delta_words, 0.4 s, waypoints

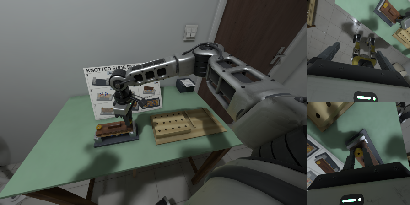R -117 371 323, 0 100 0, -16 0 -99, 24. L -270 65 60, 0 100 0, 86 0 52, 110. Base. Head -31 39. Camera 471, 0 63 78, 100 0 0

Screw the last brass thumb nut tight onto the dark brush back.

R down 6 tipaway 0 close 24 L right 0 B500500500
